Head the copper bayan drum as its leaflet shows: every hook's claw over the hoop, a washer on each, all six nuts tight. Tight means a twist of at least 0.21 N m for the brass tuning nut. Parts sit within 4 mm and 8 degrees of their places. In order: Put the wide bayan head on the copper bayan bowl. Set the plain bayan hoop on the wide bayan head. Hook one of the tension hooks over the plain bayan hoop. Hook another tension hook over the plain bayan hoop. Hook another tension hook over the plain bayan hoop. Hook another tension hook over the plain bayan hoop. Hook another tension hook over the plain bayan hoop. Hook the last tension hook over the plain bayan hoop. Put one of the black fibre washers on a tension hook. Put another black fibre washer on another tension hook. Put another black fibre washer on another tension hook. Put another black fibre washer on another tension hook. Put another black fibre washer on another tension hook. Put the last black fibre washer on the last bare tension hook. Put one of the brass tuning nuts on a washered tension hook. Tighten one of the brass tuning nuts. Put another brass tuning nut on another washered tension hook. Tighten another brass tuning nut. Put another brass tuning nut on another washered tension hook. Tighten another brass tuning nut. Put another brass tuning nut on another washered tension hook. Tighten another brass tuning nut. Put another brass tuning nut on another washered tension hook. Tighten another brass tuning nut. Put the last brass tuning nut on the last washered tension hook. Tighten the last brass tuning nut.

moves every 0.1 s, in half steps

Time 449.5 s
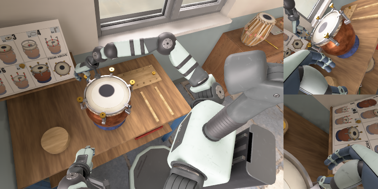C556 R448680384500600500400500504024t513521605i520558605m505557605r492534556e541612386 L474671281502600500509500400043t513488605i520433605m505433605r492466555e506625198

R504498501
hold
hold
R524498496
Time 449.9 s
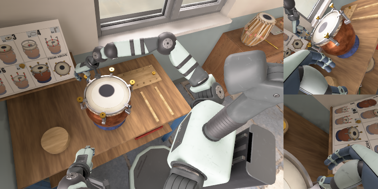C556 R449680384500600500400500504024t513521605i520558605m505557605r492534556e541612386 L474671281502600500509500400043t513488605i520433605m505433605r492466555e506625198

R541498500
R533498541
R512500579
R490504573
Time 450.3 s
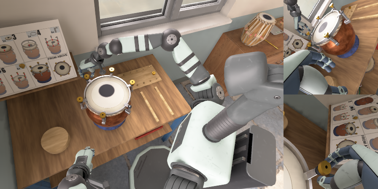C556 R452680392500600500400500504028t513521605i521563606m506560606r492534556e546611391 L474671281502600501509501400043t513488605i520433605m505433605r492466555e506625198

R474504527i499494499m499494498
R476498463m500499500
R494498427i500499500e483498475
R519496437e506490498
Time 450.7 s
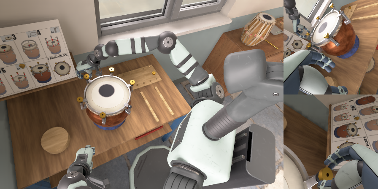C556 R450680385500600500400500504028t509517605i520557605m506558605r492534556e542613387 L474671282502600500509500400043t513488605i520433605m505433605r492466555e506625198

R534496473t506505500
R530498538
R513500581
R490504575
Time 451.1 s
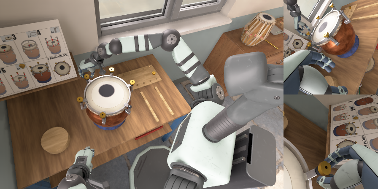C556 R452680392500600500400500504028t513521605i521563606m506560606r492534556e546611392 L474671281502600501510500400043t513488605i520433605m505433605r492466555e506625198

R474504527m498493498
R476498463m499498499
R493498425
R519496437t501501500m500501500
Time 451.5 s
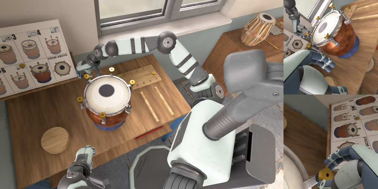C556 R449680385500600500400500504028t510517605i520558605m505557605r492534556e542613387 L474671282502600500509500400043t513488605i520433605m505433605r492466555e506625198

R534496473t506506499
R531500539t502502499
R513502583t500501500
R490504575m499495499
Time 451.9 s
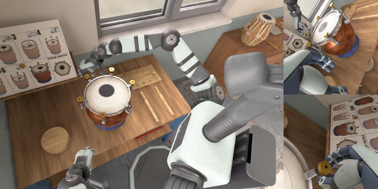C556 R452680393500600500400500504028t513521604i521563606m505560606r492534556e546611391 L474671281502600501510500400043t513488605i520433605m505433605r492466555e506625198

R475504525m500494499
R475498461m500498500
R493496425
R519496437m500501500
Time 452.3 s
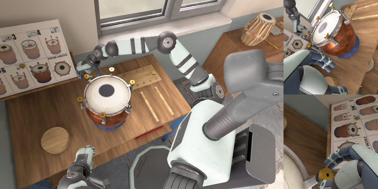C556 R450681385500600500400500504028t509517605i520558605m505557605r492534556e542612387 L474671282502600500509500400043t513488605i520433605m505433605r492466555e506625198

R534496473t507505499e521488517
R531498539
R513500583t501500500
R490504575m499495499
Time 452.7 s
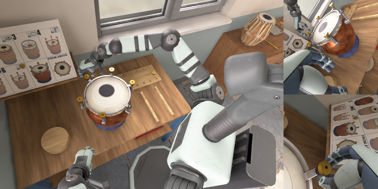C556 R452680392500600500400500504028t513521604i521563606m506560606r492534556e546612392 L474671281502600501510500400043t513488605i520433605m505433605r492466555e506625198

R474504527m499494498
R476498463m500498500
R493498425
R519496437
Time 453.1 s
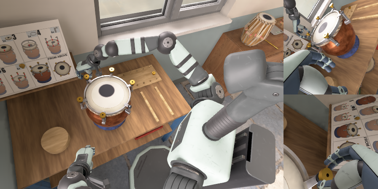C556 R449681385500600500400500504028t510517605i520558605m505557605r492534556e542613388 L474671282502600500509500400043t513488605i520433605m505433605r492466555e506625198

R534496473t505506499
R531498539
R518500584t500501500
R512504578
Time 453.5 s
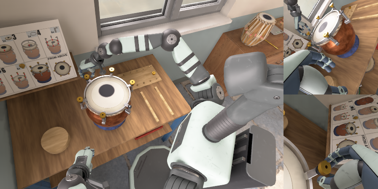C556 R453680392500600500400500504029t513521604i521564606m506560606r492534556e546611392 L474671281502600501510500400043t513488605i520433605m505433605r492466555e506625198

R512504538m499494498
Ri499494499
Ri500498500m499500500
Rm500501500
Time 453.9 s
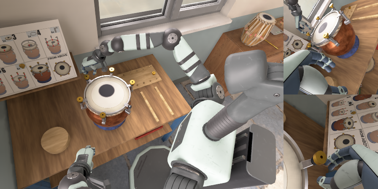C556 R454680395500600500400500505024t513521605i520557605m505557605r492534556e547612393 L474671281502600500509500400043t513488605i520433605m505433605r492466555e506625198

hold
R500500500i500501500
R499500498
R499500496
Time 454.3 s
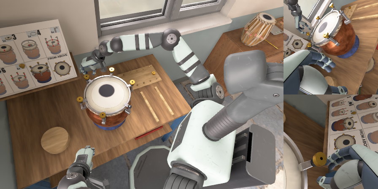C556 R453681395500600500400500505024t513521605i520558605m505558605r492534556e547612392 L474671281502600500509500400043t513488605i520433605m505433605r492466555e506625198

hold
hold
hold
R485500500
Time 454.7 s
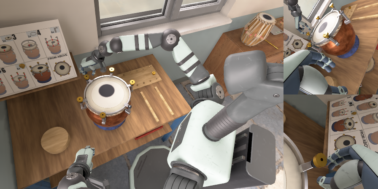C556 R453681394500600500400500505025t513521605i520558606m505558605r492534556e546612392 L474671281502600500509500400043t513488605i520433605m505433605r492466555e506625198

R469498493
R473498461
R493500432
R519496439
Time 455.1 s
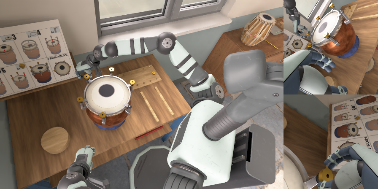C556 R449681386500600500400500504030t509516605i520558605m505558605r492534556e542613387 L474671282502600500509500400043t513488605i520433605m505433605r492466555e506625198

R536496472t507508499e522486519
R530498538t503504499
R513500583t501501500
R490502573m499495499
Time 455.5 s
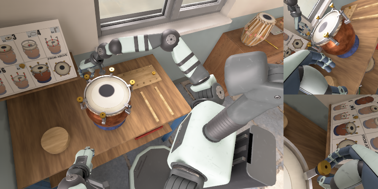C556 R452681393500600500400500504027t513522604i521562606m506560606r492534556e546612392 L474671281502600501510500400043t513488605i520433605m505433605r492466555e506625198

R475504525i499495499m499495499
R477498460
R494496427m499500500
R517494438m500501500
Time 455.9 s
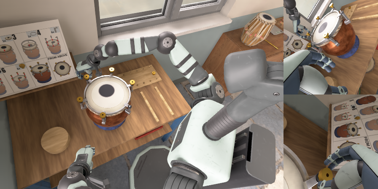C556 R449681386500600500400500504028t509516605i520558605m505557605r492534556e542613388 L474671282502600500509500400043t513488605i520433605m505433605r492466555e506625198

R534496473
R531500539
R513500583
R490504573m499495499
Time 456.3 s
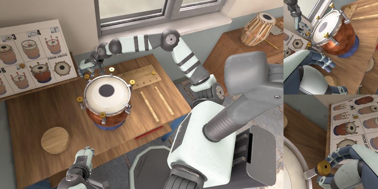C556 R452681393500600500400500504028t513521605i521562606m505560606r492534556e546612391 L474671281502600501510500400043t513488605i520433605m505433605r492466555e506625198

R475504525
R475498461
R493496425
R519496437e505488497
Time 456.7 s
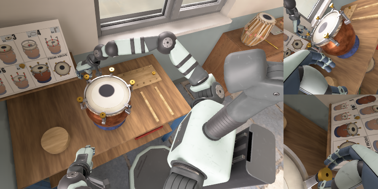C556 R449681386500600500400500504029t509516605i520558605m505558605r492534556e542613387 L474671282502600500509500400043t513488605i520433605m505433605r492466555e506625198

R534496471t507506500e521490517
R531500539
R513500583
R490502575
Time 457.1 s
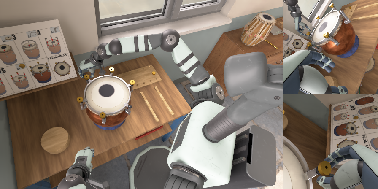C556 R452681393500600500400500504027t513521605i521562606m506560606r492534556e546612392 L474671281502600501510500400043t513488605i520433605m505433605r492466555e506625198

R474504527m499494499
R475498461m500499500
R493496425
R518494435t502501500
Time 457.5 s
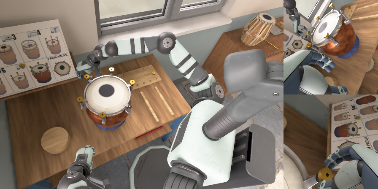C556 R449681385500600500400500504028t510517605i520558605m505557605r492534556e542613388 L474671282502600500509500400043t513488605i520433605m505433605r492466555e506625198

R534496471t507505499i500501500m500502500
R531500539t502498499i500505500m500505500
R515500583498498501500t500495500m500506500
R495502569500490500500i500504500
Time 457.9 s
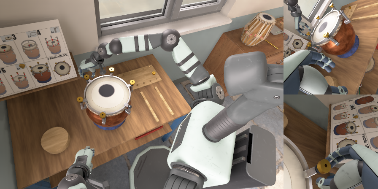C556 R453681393500600500400500503035t513517604i520564605m506564606r492534556e546612392 L474671281502600501509500400043t513488605i520433605m505433605r492466555e506625198

R479502524500478500500
R483498484500468500500
R498498469500464500500
R508496475500464500500
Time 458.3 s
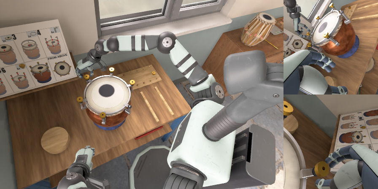C556 R450681390500600500402500479036t513515605i520563605m505564605r492534556e543615391 L474671281502600501509500400043t513488605i520433605m505433605r492466555e506625198

R511498487500466500500
R507498496501480502500
hold
hold
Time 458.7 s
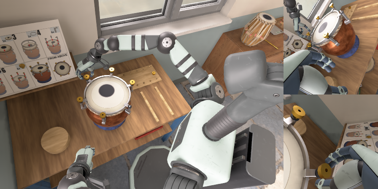C556 R451681389500600500406500467036t513515605i520563605m505564605r492534556e543616391 L474671281502600500509500400043t513488605i520433605m505433605r492466555e506625198

hold
R504500499
hold
Rt500502500i500499500m500498500
R504498499
Rt500505500i500497500m500496500
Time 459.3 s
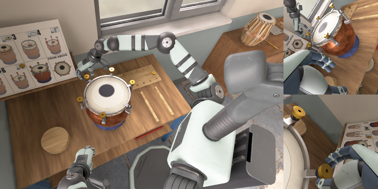C556 R451681389500600500406500467033t513516605i520562605m505562605r492534556e543616391 L474671281502600500509500400043t513488605i520433605m505433605r492466555e506625198

Rt500506500i500495500m500495500
Rm500495500
Rt500505500i500495500m500494500
Rt500500499i500495500m500495500
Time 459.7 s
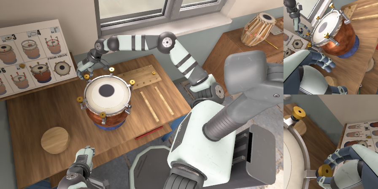C556 R451681389500600500406500467024t513521605i520557605m505557606r492534556e543616391 L474671281502600500509500400043t513488605i520433605m505433605r492466555e506625198

Ri500495500m500499500
Rt500507498i499498499m500497498
Rt502520495i499494498m500492497r500500498
Rt503529490i498489496m499487495
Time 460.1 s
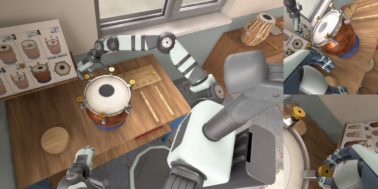C556 R451681389500600500406500467021t512522604i520555605m505555605r492534555e543616391 L474671281502600500509500400043t513488605i520433605m505433605r492466555e506625198

Rt503523492i499491497m499490496r500500497
Ri499490497m499489496
Rr500500498
R502498499500506500500t502521493i498489497r500500498
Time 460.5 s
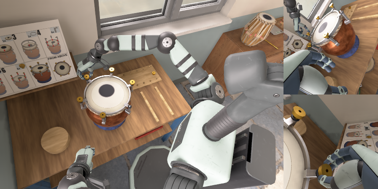C556 R451681389500600500405500468019t513524604i520556605m504554605r492534552e543616391 L474671281502600500509500400043t513488605i520433605m505433605r492466555e506625198

R502498499500516500500r500500498
R502498499500526500500
R502498499500530500500t504523492r500500498
R502498501500530500500t505526490i498488496m500488495r500500498
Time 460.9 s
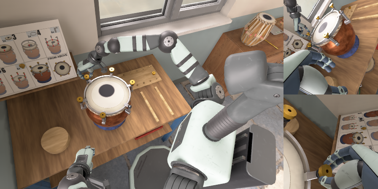C556 R451681389500600500401500486019t510523604i520555605m504555605r492534550e544614391 L474671281502600500509500400043t513488605i520433605m505433605r492466555e506625198

R502500501500530500500t507529488i498487495m500486493e497500497
R502500501500528500500t508530487i498486495r500501498
R502498501500522500500
R502498501500520500500
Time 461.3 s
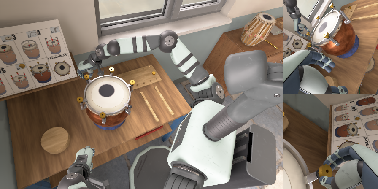C556 R451681389500600500400500504018t509524604i520554605m504554605r492535548e544613390 L474671281502600500509500400043t513488605i520433605m505433605r492466555e506625198

R502498501500518500500
R502498501500514500500t509530487r500501499
R502498501500510500500
R502498501500508500500
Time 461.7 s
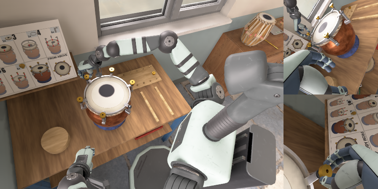C556 R451681389500600500401500514018t509524604i520554605m504555605r492536547e543612389 L474671281502600500509500400043t513488605i520433605m505433605r492466555e506625198

R502498501500506500500t511530487r500501500
R502498501500506500500
R502498501500506500500
R502498501500506500500
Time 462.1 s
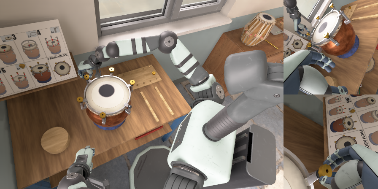C556 R451681389500600500402500517018t510524604i520554605m504554605r492536547e543612388 L474671281502600500509500400043t513488605i520433605m505433605r492466555e506625198

R502498501501506502500
R502498501501508502500
R502498501500508500500
R502498501500506500500
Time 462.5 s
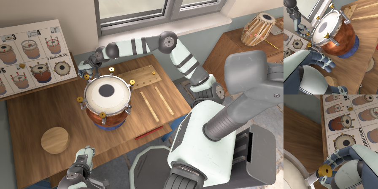C556 R451681389500600500402500522018t510524604i520554605m504554605r492536547e543612387 L474671281502600500509500400043t513488605i520433605m505433605r492466555e506625198

R502500501500506500500t512530487i497486495
R502498501500508500500
R502498501500514500500
R502500501500514500500
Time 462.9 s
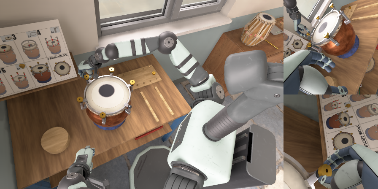C556 R451681389500600500404500528019t511523604i520555605m504554605r492536547e542612386 L474671281502600500509500400043t513488605i520433605m505433605r492466555e506625198

R502500501500510500500
R502500501500508500500
R502500501500508500500
R502498501500508500500
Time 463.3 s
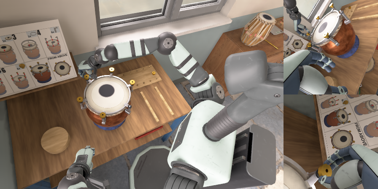C556 R451681389500600500406500533019t511523604i520555605m504554605r492536547e541612385 L474671281502600500509500400043t513488605i520433605m505433605r492466555e506625198

R502498501500506500500
R502500499500506500500
R502500499500506500500
R502500501500508500500
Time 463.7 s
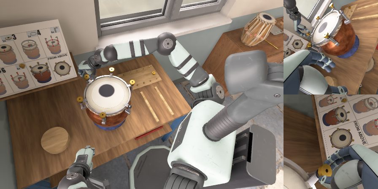C556 R451681389500600500407500537019t511523604i520555605m504554605r492536547e541612384 L474671281502600500509500400043t513488605i520433605m505433605r492466555e506625198

R502500501500508500500
R502500501500506500500
R502500501500506500500
R502500501501508502500t512531486m500487494
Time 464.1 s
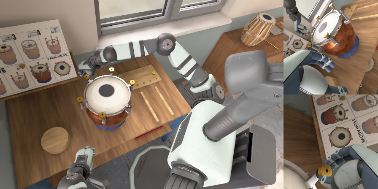C556 R451681389500600500409500540019t511523604i520555605m504554605r492536547e540612384 L474671281502600500509500400043t513488605i520433605m505433605r492466555e506625198

R502500499500508500500
R502498499500506500500
R502500501500500500500
hold
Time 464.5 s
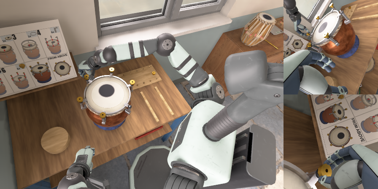C556 R451681389500600500409500542019t511523604i520555605m505554605r492536547e540611383 L474671281502600500509500400043t513488605i520433605m505433605r492466555e506625198

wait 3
Rt511527489i498487495m500489496
Rt505512497i499494498m500495498
Rt500499500i500501500m499500500
Rm500501500
Ri500501500
